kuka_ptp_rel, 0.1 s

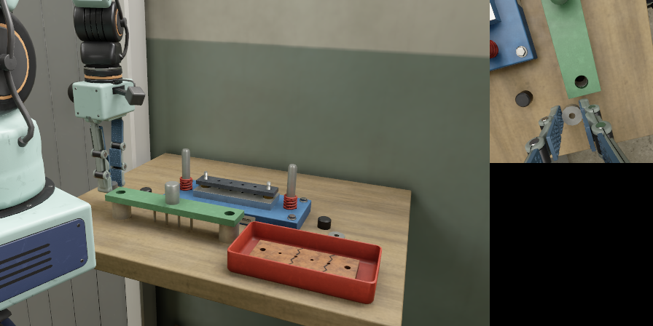R joints -24 19 10 135 -7 26 111, 312 179 60, 1 0 -100, -95 -32 -1, 26. Torso joints 382. Base. Camera -134 -499 355, 74 59 -31, 63 -77 3

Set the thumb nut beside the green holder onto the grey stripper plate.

PTP_REL {A1 0.95, A2 -2.04, A3 0.32, A4 -2.20, A5 1.12, A6 4.18, A7 -1.69}
GRIP(0.0)
